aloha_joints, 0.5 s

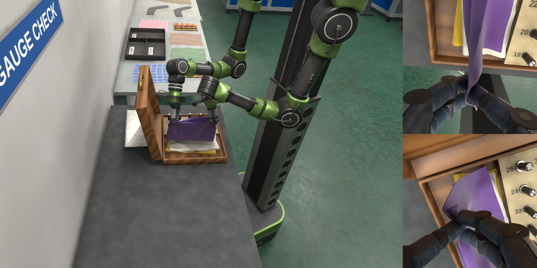R joints -9 0 110 29 -83 135, 482 -105 204, -2 -1 -100, -54 -84 2, 0, tips 0 -16 143, 12 -4 145, -12 -4 145. L joints -33 0 109 45 -107 122, 319 -32 209, -24 8 -97, -35 -94 1, 0, tips 0 5 146, 12 -4 147, -12 -7 148. Torso joints 841. Base. Camera 897 823 1015, -39 -64 -66, -88 46 7
[-0.574, 0.002, 1.905, 0.784, -1.859, 2.129, 0.00, 0.000, 0.005, 0.146, 0.012, -0.004, 0.147, -0.012, -0.007, 0.148, -0.160, -0.005, 1.925, 0.498, -1.446, 2.360, 0.00, 0.000, -0.016, 0.143, 0.012, -0.004, 0.145, -0.012, -0.004, 0.145, 0.841, 0.000, 0.000, 0.000]

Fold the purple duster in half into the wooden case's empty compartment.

[-0.563, -0.004, 1.897, 0.781, -1.856, 2.111, 0.00, 0.000, -0.018, 0.133, 0.012, 0.013, 0.138, -0.012, 0.013, 0.138, -0.170, -0.005, 1.910, 0.495, -1.426, 2.361, 0.00, 0.000, -0.001, 0.137, 0.012, -0.016, 0.138, -0.012, -0.016, 0.138, 0.841, 0.000, 0.000, 0.000]
